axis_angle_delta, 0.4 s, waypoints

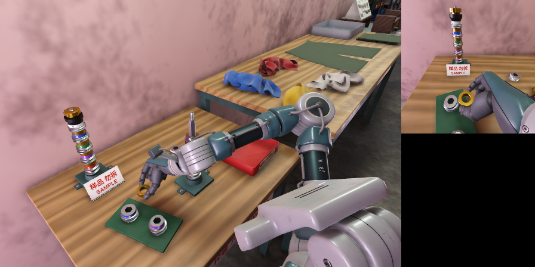R 520 -102 93, 25 51 -82, 90 -43 1, 21, tips 15 22 124, 14 70 125, 7 45 63, -10 42 56, -22 42 51. Camera 96 197 619, 49 -66 -56, -81 -59 -1

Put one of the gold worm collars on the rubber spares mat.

position: 0.4 0.4 -2.2; rotation: -0.42 -0.49 -0.77 0.1; gripper: 0.5; thumb: 0.2 2.0 -0.5; index: 0.3 -2.0 -0.6; middle: 0.0 0.0 0.0; ring: 0.0 -0.1 0.1; little: 0.1 -0.1 0.1
